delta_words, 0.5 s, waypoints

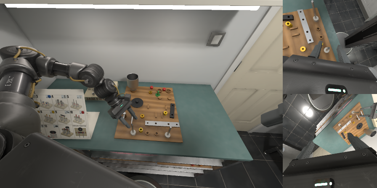R 249 155 55, -10 98 16, -83 -18 53, 110. L -50 494 278, 53 77 -35, -56 0 -83, 49. Base. Head 21 46. Camera 644, 0 72 69, 100 0 0

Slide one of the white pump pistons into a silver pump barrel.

R right 0 L left 1 down 39 away 2 tipnear 1 close 28 B500500500 E499500
